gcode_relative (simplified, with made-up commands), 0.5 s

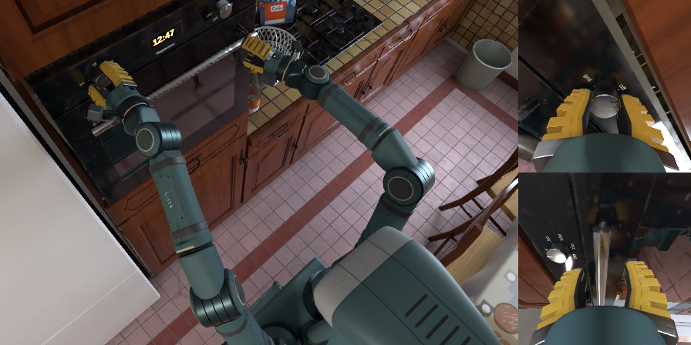R 650 -260 1527, 95 32 2, 8 -18 -98, 51. L 715 103 1625, 100 -1 0, -1 -70 71, 34. Camera 114 283 2302, 29 -37 -89, -68 -73 8

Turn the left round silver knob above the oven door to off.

T1 G91 G1 X52.9 Y13.4 Z8.6 A8.6 B-0.2 C1.6 S50.0
T2 G91 G1 X-0.1 Y-0.4 Z0.2 A-38.7 B0.3 C0.3 S5.5
